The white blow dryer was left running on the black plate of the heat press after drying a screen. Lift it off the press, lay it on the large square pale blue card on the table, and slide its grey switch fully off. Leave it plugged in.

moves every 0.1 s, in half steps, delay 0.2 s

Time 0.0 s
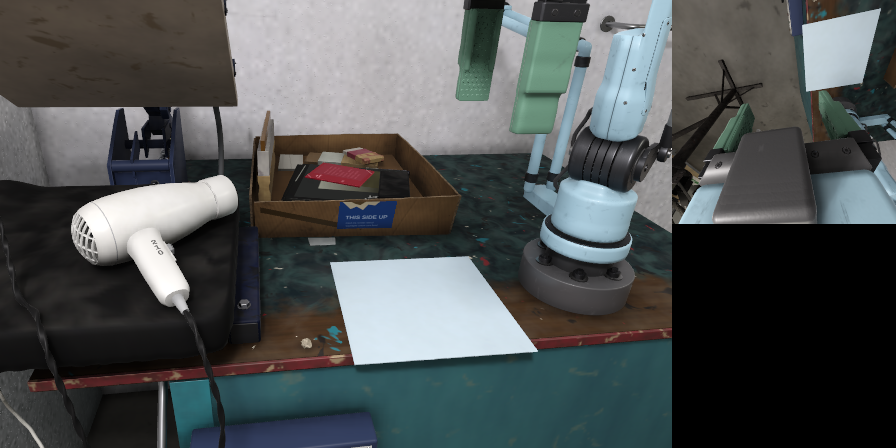C527 R533523347500600500484500599094

hold
R489506509500496503500
R471516525502492507500
R447528543503484514500
R428538561505478518500
R415544571505474521500
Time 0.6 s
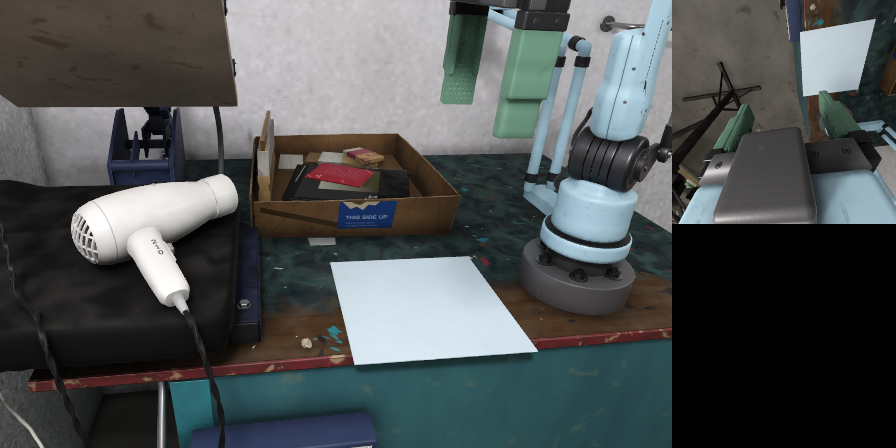C527 R528526351495600501479498598094

R412548574503474523500
R411548572505474524500
R412546571506474523500
R411544572506474523500
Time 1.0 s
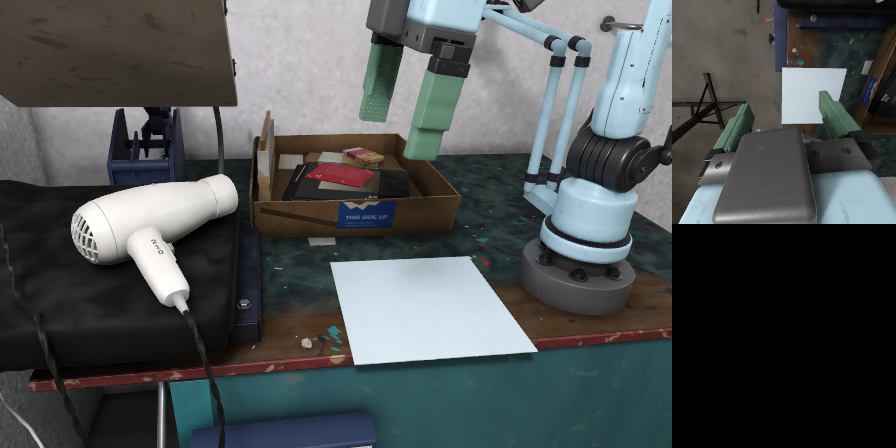C527 R510535366480598501462491592094

R412544574505474524500
R411544572505474524500
R412546571505474524500
R414544569503474523500
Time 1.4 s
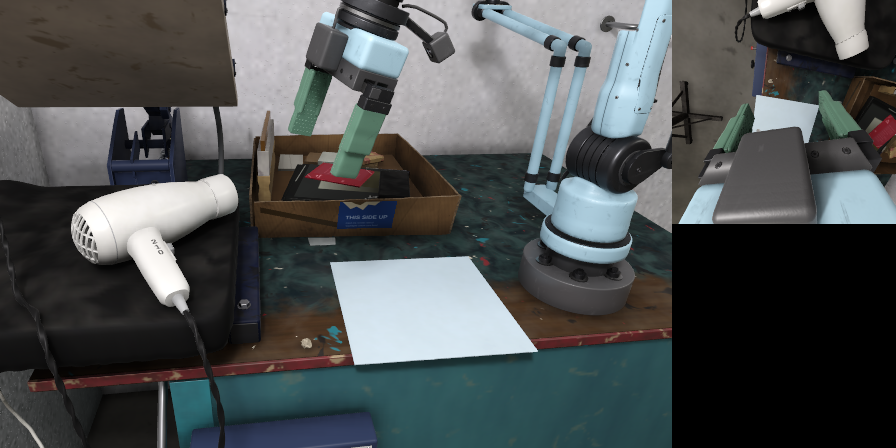C527 R492545381465594499448481583094

R414544569505474521500
R414544569506474523500
R415544568506474523500
R426538559503478520500
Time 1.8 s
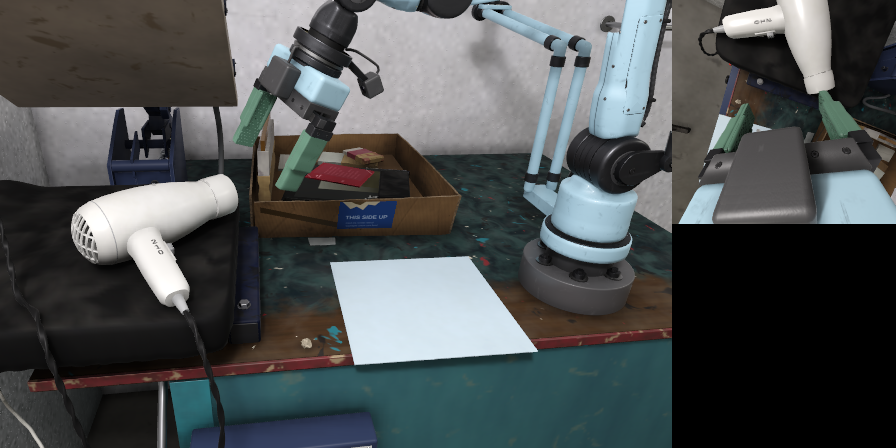C527 R472555397450586493436468570094

R443528545502484516500
R467516526502490510500
R486506512
hold
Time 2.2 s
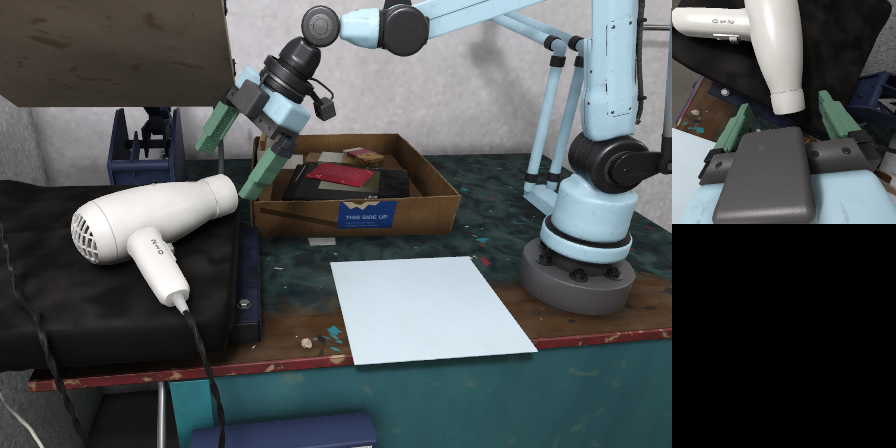C527 R462560405443581489433461563094

hold
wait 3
R500500497
hold
hold
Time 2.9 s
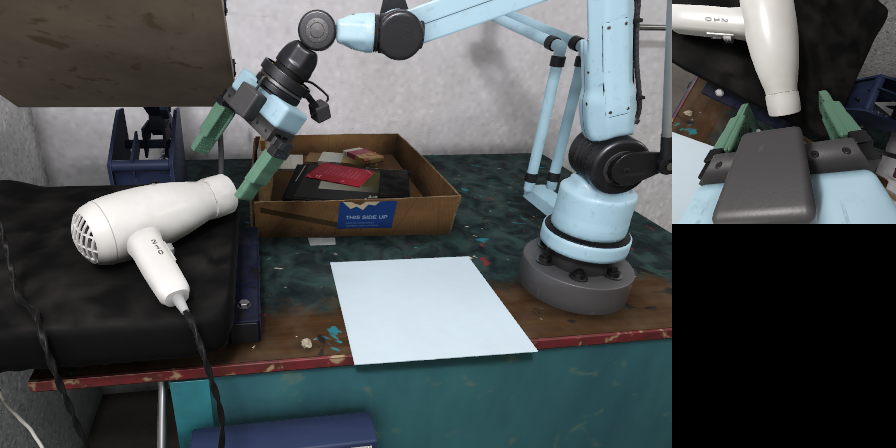C527 R462560405443581489433461563094

hold
R486514492
R471528481
R458536471
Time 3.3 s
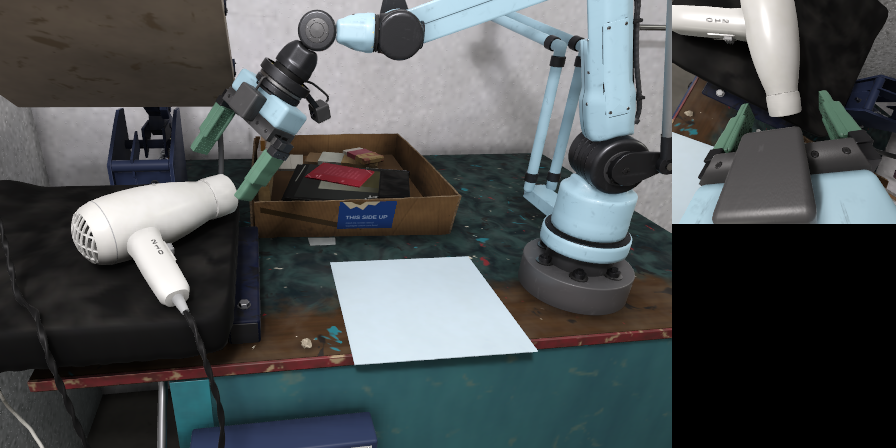C527 R461561404443581489433461563094

R454536467
R451532464
R456526465
R461520468
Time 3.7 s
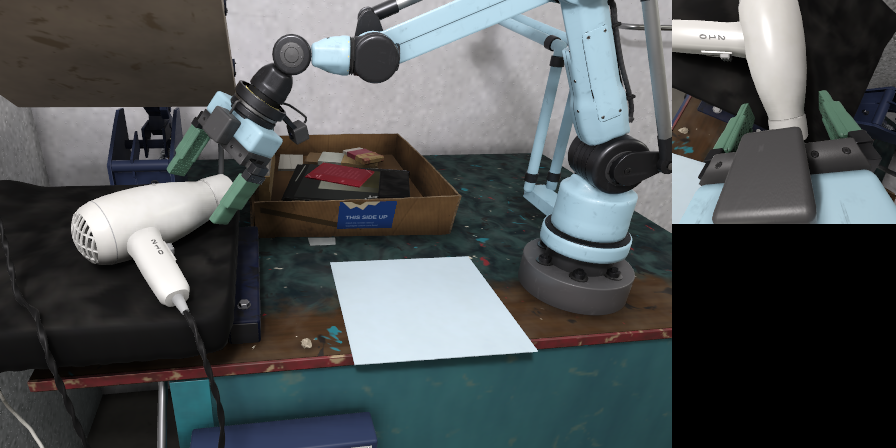C527 R451569397443581489433461563094

R470514476500500500460
R481506485500500500460
R490502490500500500460
R496500496500500500460
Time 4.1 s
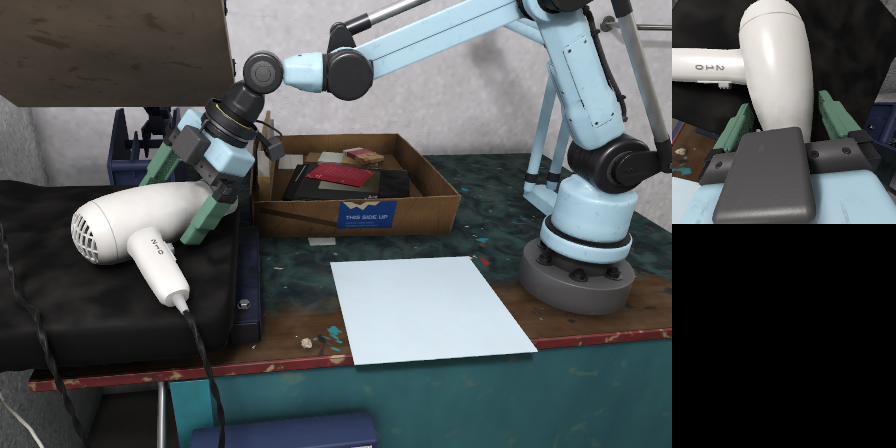C527 R446571393443581489433461563092

R499502499500500500490
R500502500500500500490
R500502500500500500490
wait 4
R516488501
R531476502500504500500
R555472506500516500500
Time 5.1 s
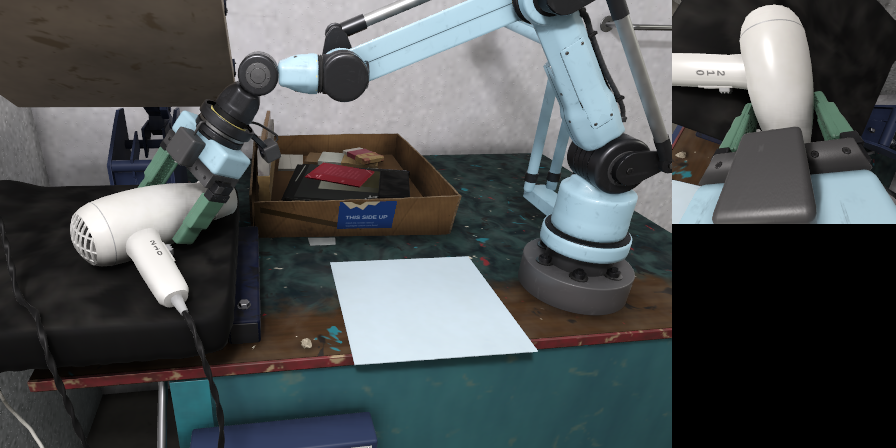C527 R446571392443582489432461563082

R574476507499528501500
R586484508499534501500
R588488510500536500500
R586490508500538500500
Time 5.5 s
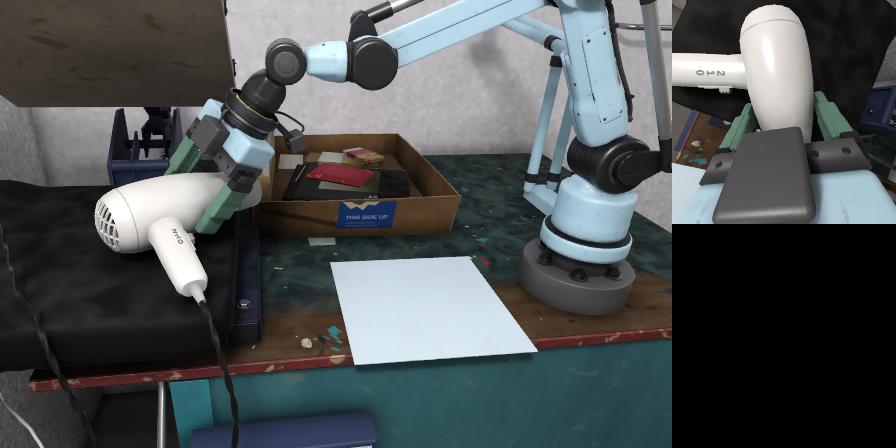C527 R458567393442581497442461571082

R586492508500538500500
R588494510497538500500
R591498510497536500500
R594504510500536500500
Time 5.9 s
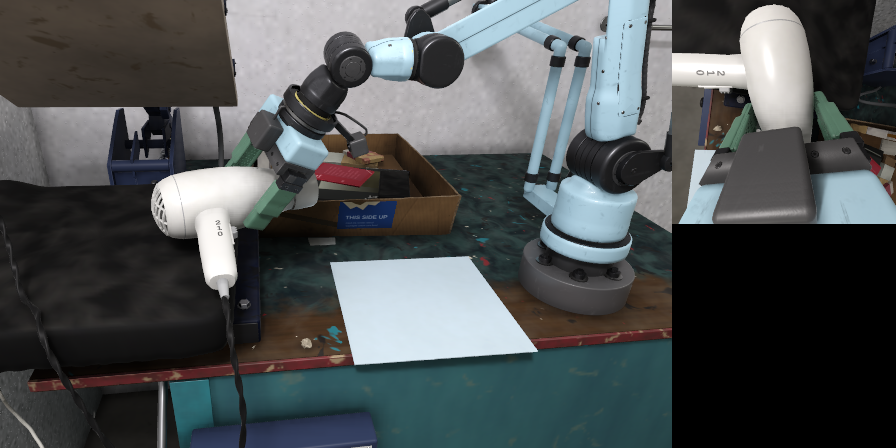C527 R478565395443581514465461585082

R596512510500538500500
R599520510499538499500
R599528510499536499500
R602538509500536500500
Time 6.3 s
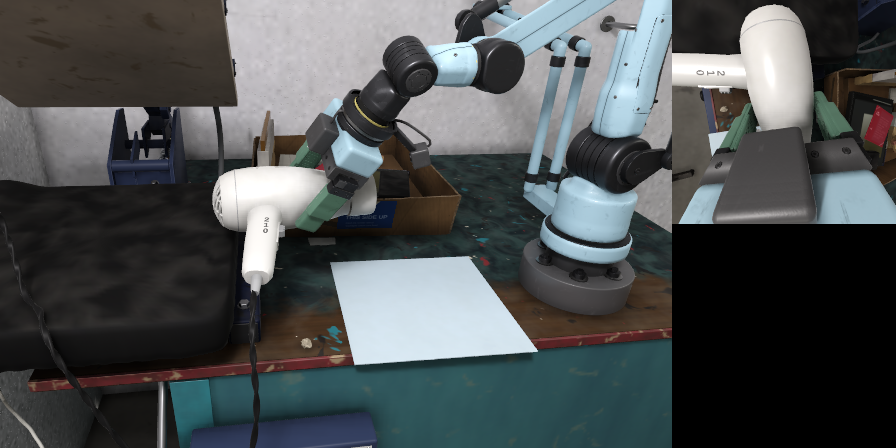C527 R497567397449581528489461591082

R603546508500536500500
R601552508500534500500
R598556508499532499500
R595558505499530499500
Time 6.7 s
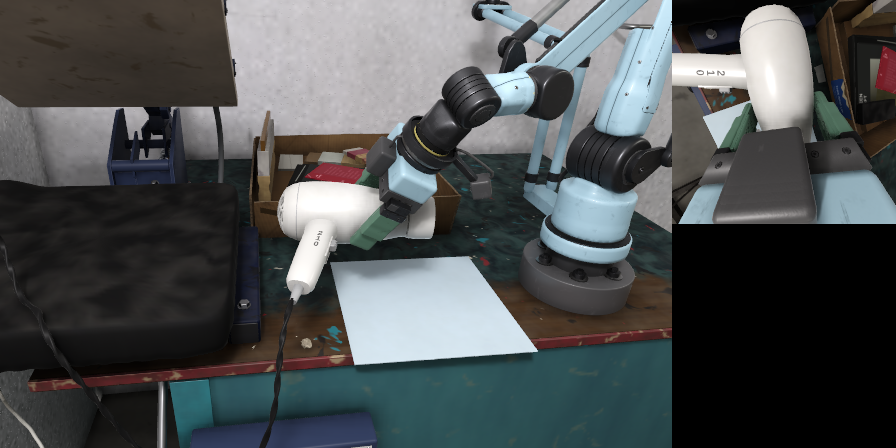C527 R518576399457581540511461591082

R592556505499528499500
R574544504500524500500
R552530503500516500500
R528516499500508497500
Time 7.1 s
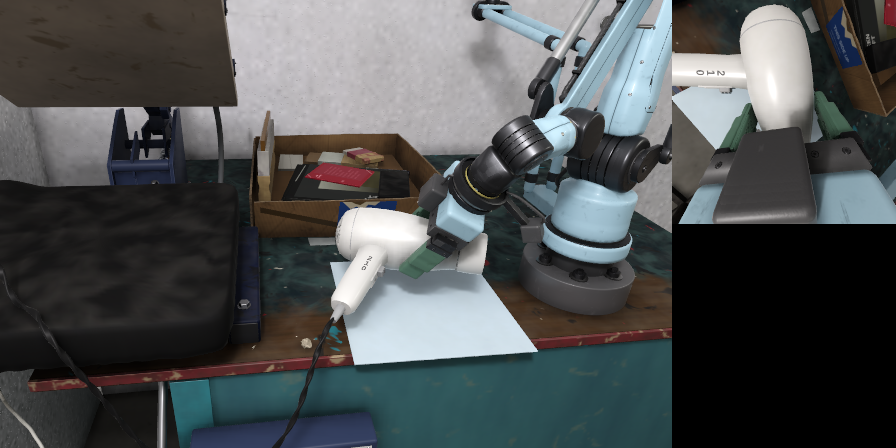C527 R535587401465581547529461588082

hold
hold
hold
R499514499
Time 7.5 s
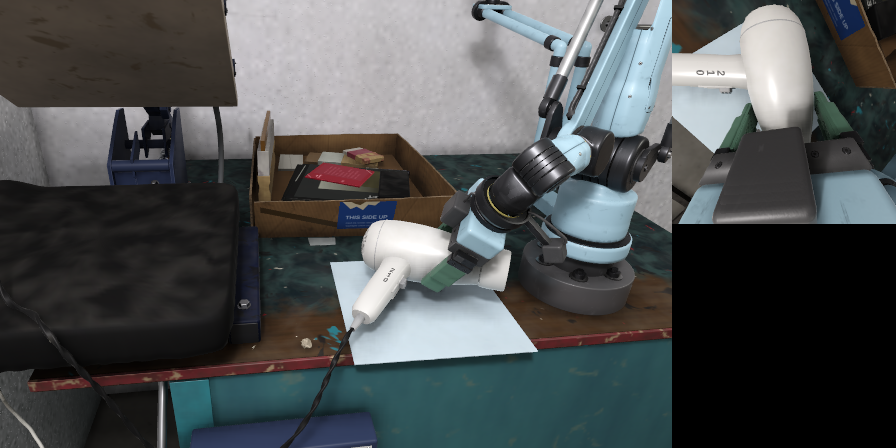C527 R539589401468582548532461587082

R499530499
R500532497499500501500
R501524499499500501512
R500512500
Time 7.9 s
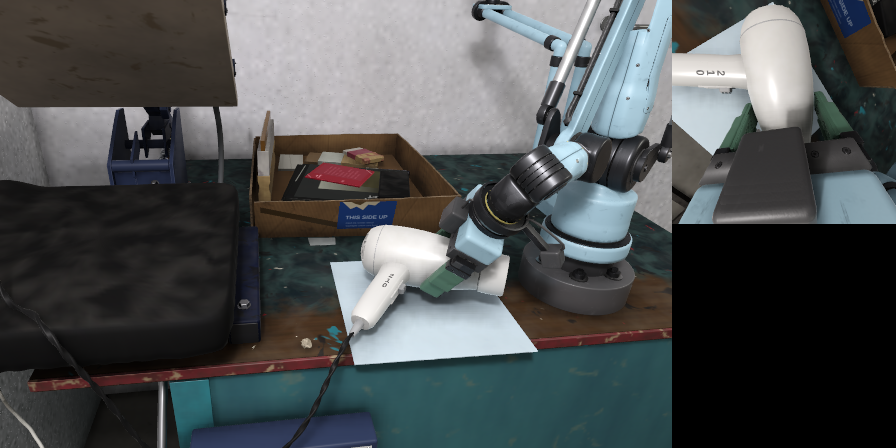C527 R539594401468582548532462587082

R500504500
hold
hold
hold
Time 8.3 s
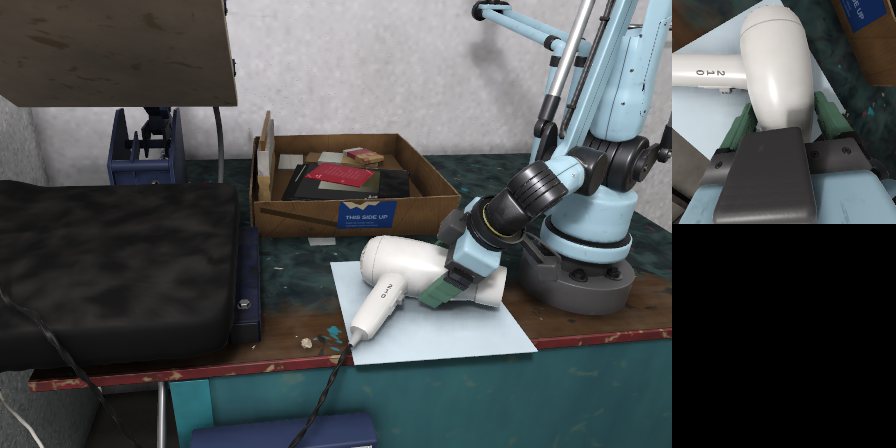C527 R539596401468582548532462587089

hold
hold
hold
hold
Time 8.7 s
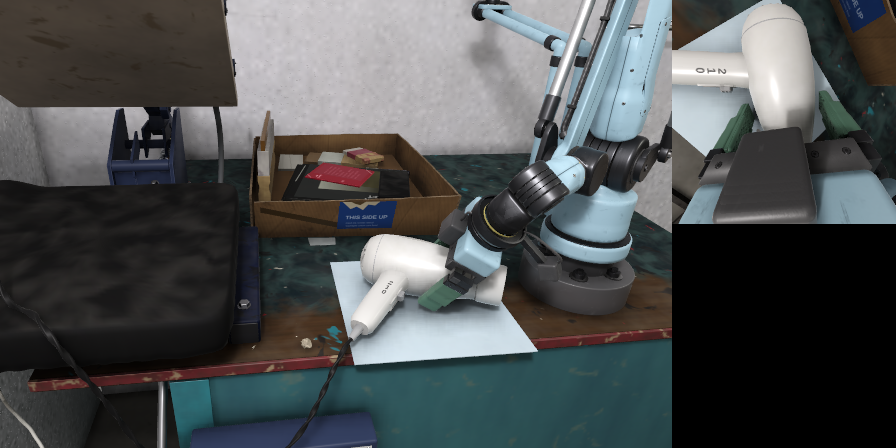C527 R539596401468582548532462587094

hold
R497480492
R493460482
R485448472493506496500
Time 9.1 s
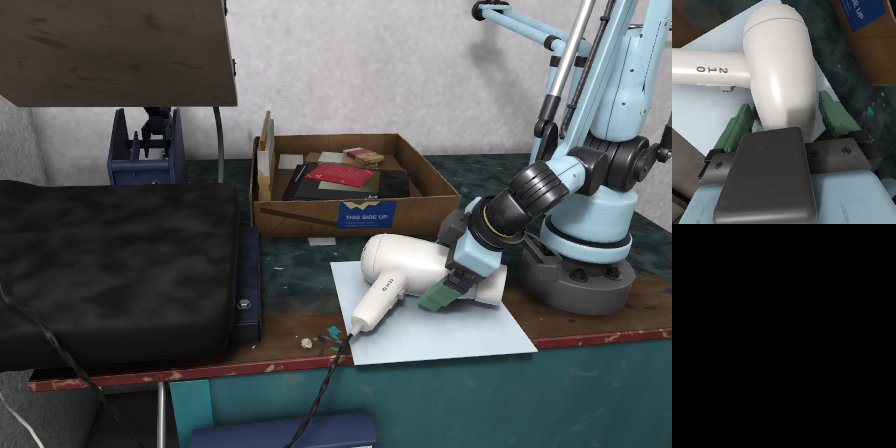C527 R539595401468582548532462587094

R481448465487512493500
R477460464480518489500
R477478466476520488500
R475494468474522486500
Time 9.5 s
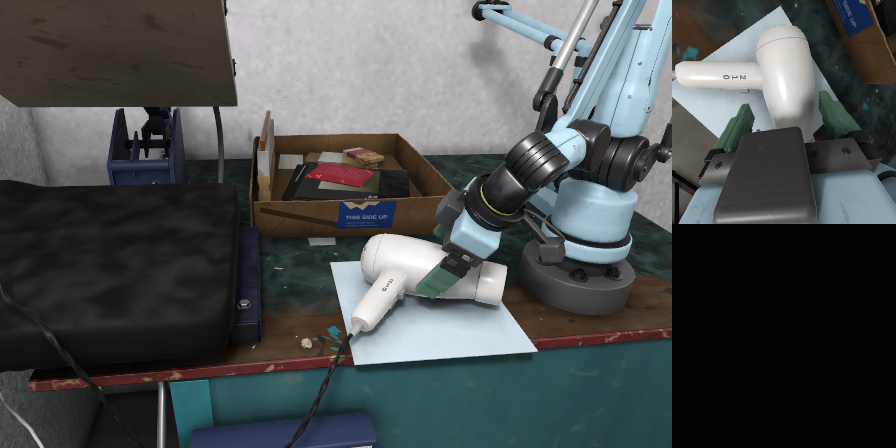C527 R536585395473585544535466587094

R475500468474522486500
R474506467474522486500
R472510465473522488500
R470518462474520486500
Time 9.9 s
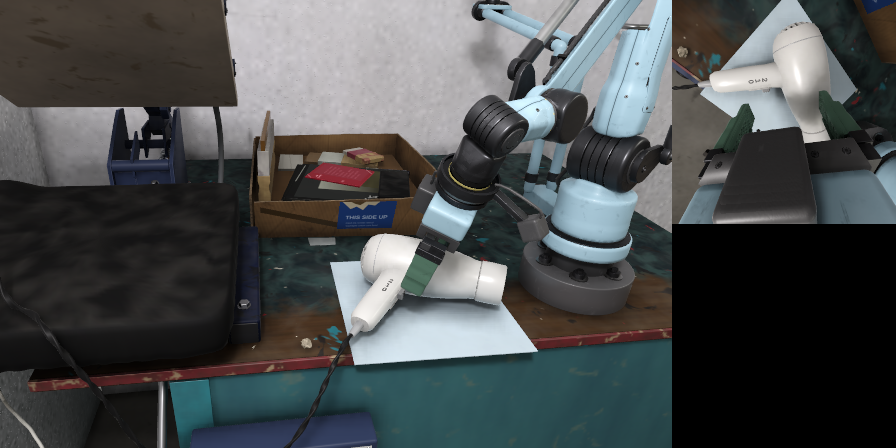C527 R531584388488594531546477586094

R467522460476520488500
R471522464480518489500
R478516474484514493500
R488508486490508496500
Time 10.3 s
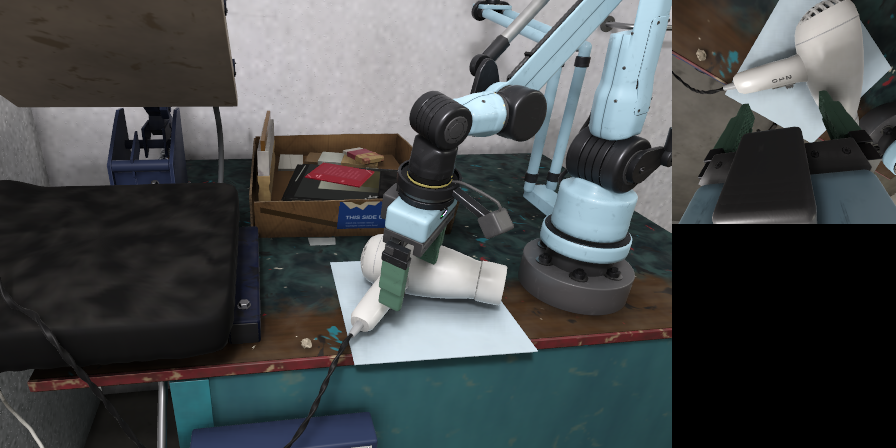C527 R525587380501599515557487581094

hold
hold
hold
hold
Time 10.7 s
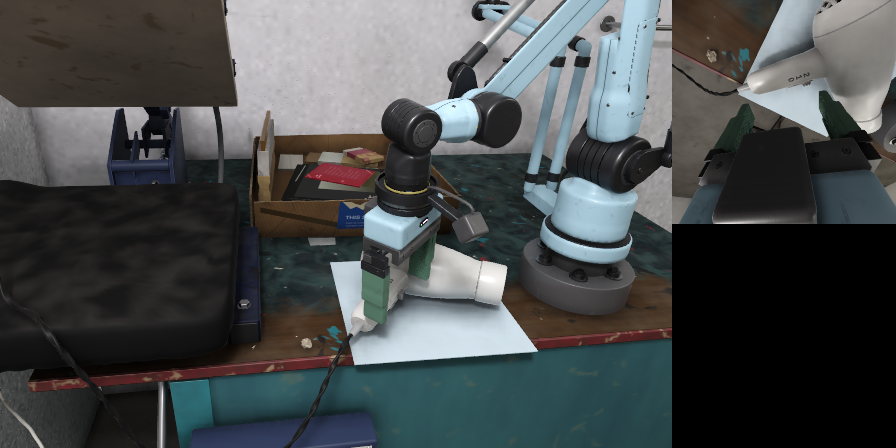C527 R522589378504600509561491579094

R503512500499496504500
R504524499497496506500
R504534501499496504500
R501534501
R499528504
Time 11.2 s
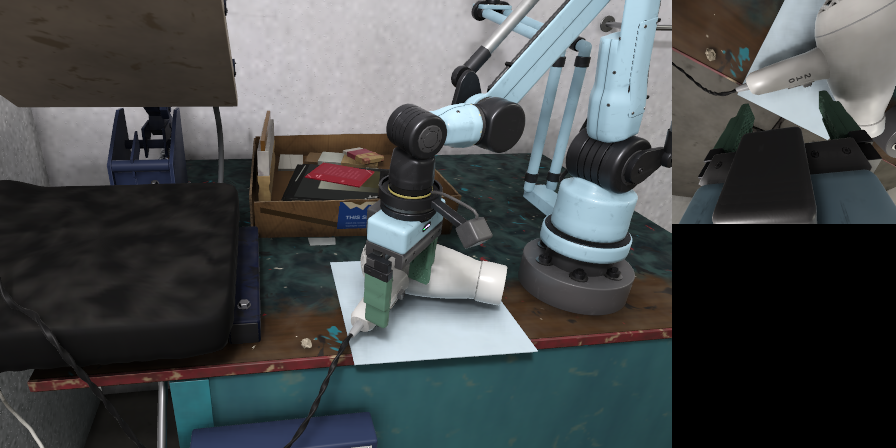C527 R523593378501600508559493580094

R496518504500500500460
R494510500500500500460
R494504494500500500460
R496500490
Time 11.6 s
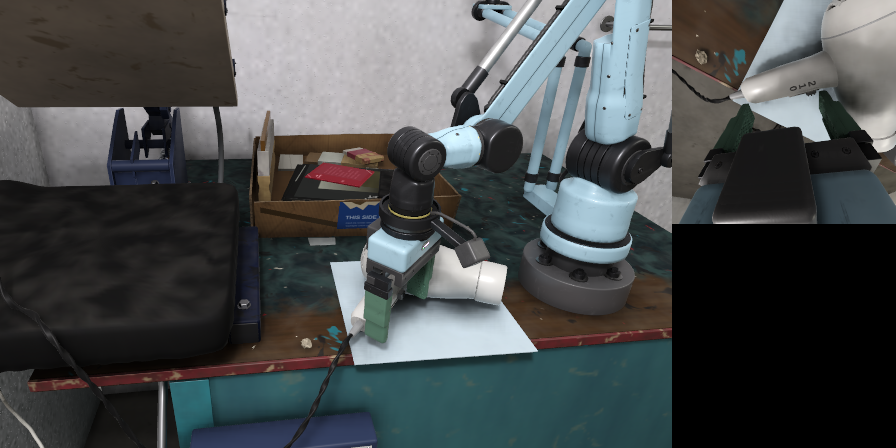C527 R522597378501600508559493580094

R494498489500500500460
R497500494500500500490
R499500499500500500490
R500500500500500500490
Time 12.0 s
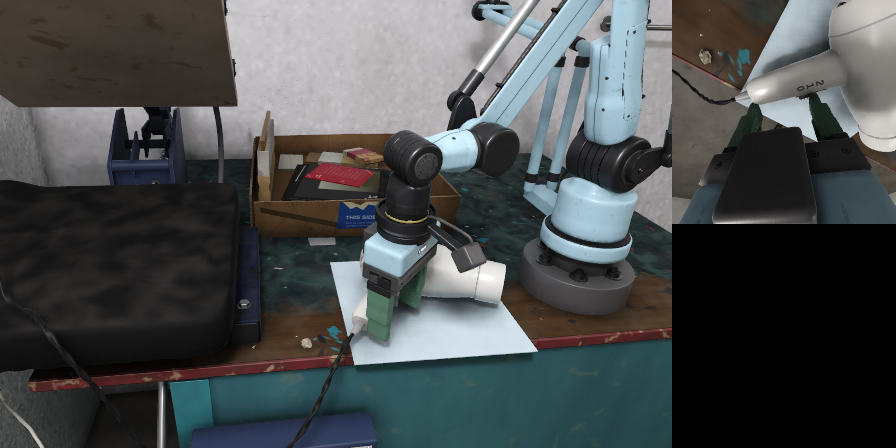C527 R521597376501600508559493580068

R500500500500500500490
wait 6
R499500501
hold
hold
hold
R500500500500500500512
hold
hold
hold
hold
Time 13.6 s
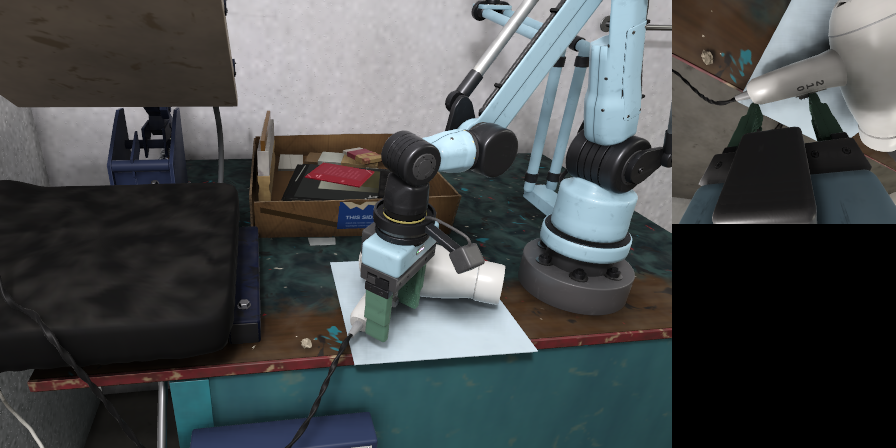C527 R521597376501600508559493580078

hold
R501488499
R506468494
R510442490500500500506
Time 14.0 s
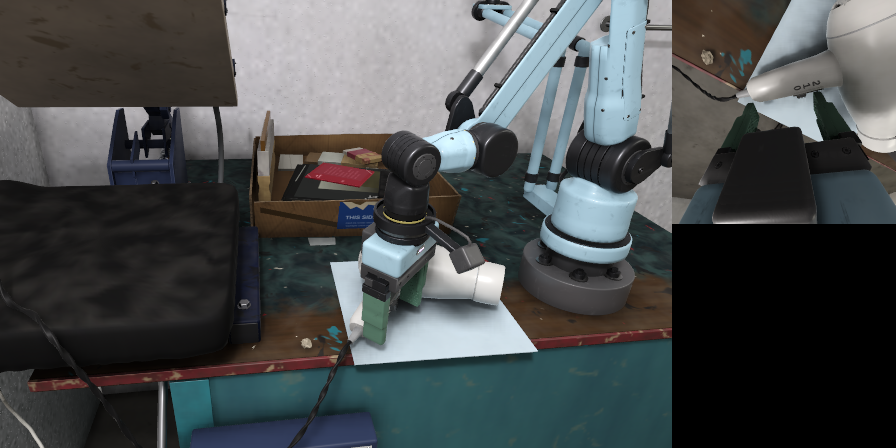C527 R521597376501600508559493580079

R514420488
R515406490500500500512
R517400491
R517408491500500500511
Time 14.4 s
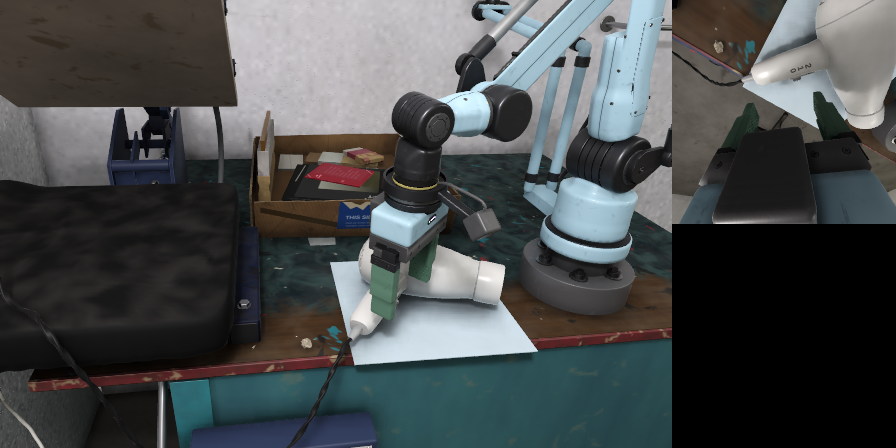C527 R524579374501600508559493580090

R513428493
R507456496
R503480497
hold
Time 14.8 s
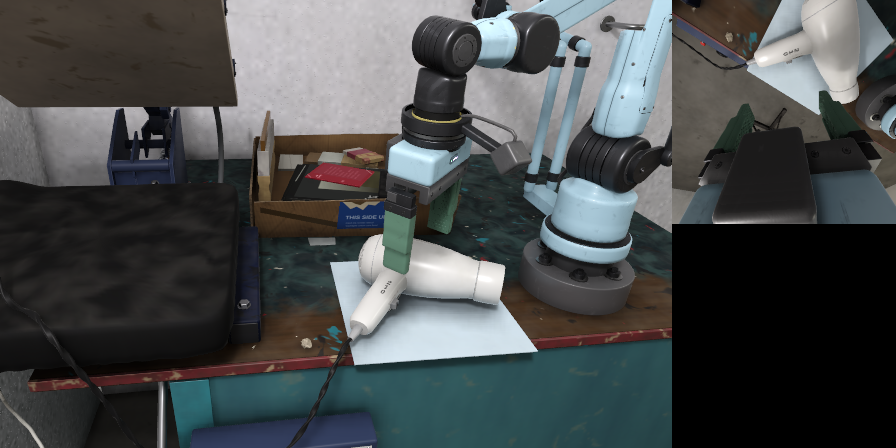C527 R526567373501600508559493580094

hold
hold
hold
hold
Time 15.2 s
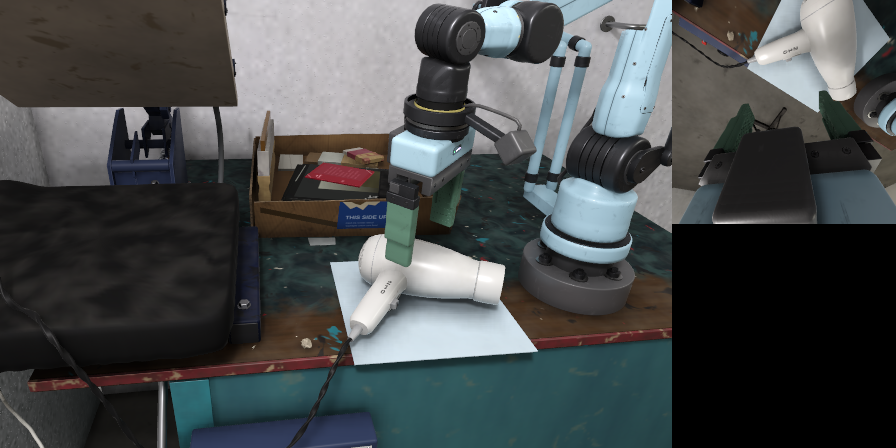C527 R526566373501600508559493580094

hold
hold
hold
hold
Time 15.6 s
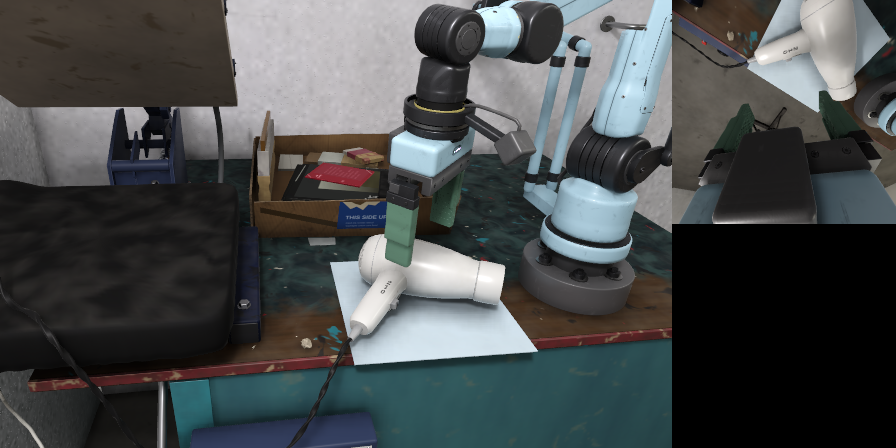C527 R526566373501600508559493580094

hold
hold
hold
hold
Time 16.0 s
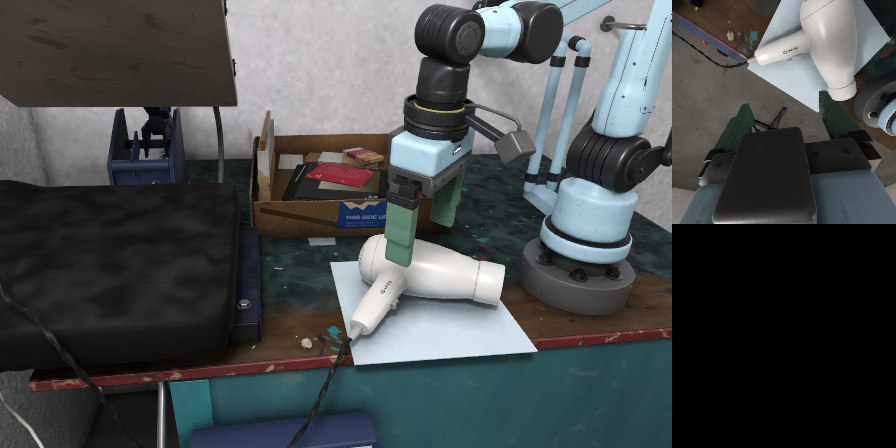C527 R526566373501600508559493580094

done
